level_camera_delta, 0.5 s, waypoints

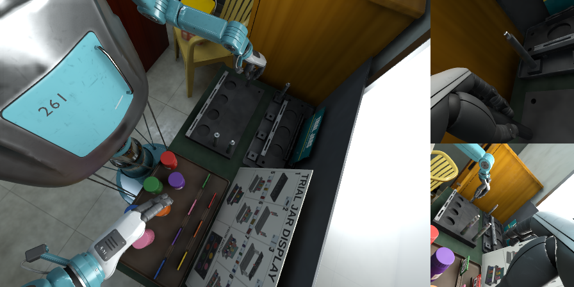R -120 490 -1, 24 94 24, 66 -34 67, 96, tips 15 -12 123, 21 106 124, 4 106 125. L 197 634 543, 0 100 2, -96 1 -27, 9, tips 16 -35 124, 22 -58 125, 4 -60 125. Base. Camera 1578, 7 93 36, 100 -7 0

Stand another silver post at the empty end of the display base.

R500500500500500500500 L500504500500500500491t500496499i499503499m501502499 B500500500
